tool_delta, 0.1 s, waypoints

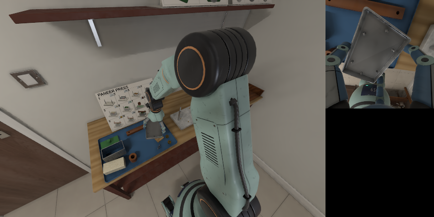R -38 577 412, -1 100 1, 99 1 15, 123, tips 0 -78 146, 58 34 148, -54 33 148. Base. Camera 712, 0 71 70, 100 0 0

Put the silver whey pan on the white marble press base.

R536585432500500541485t500514503i496491501m501492500 B500500500
